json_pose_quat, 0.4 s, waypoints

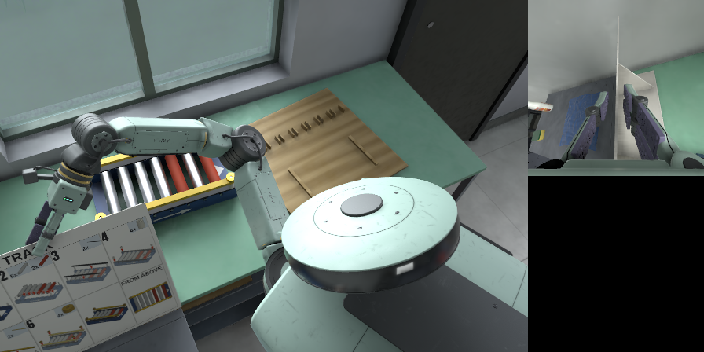R 657 285 261, -3 78 -62, 79 -36 -49, 24. Base. Camera 91 360 1083, 32 -49 -81, -79 -61 5
{"arm": {"position": [0.657, 0.285, 0.261], "rotation": [0.398, -0.804, -0.404, -0.180], "gripper": 0.024}, "base": [0.000, 0.000, 0.000]}

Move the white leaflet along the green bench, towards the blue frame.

{"arm": {"position": [0.657, 0.287, 0.258], "rotation": [0.398, -0.804, -0.403, -0.181]}}
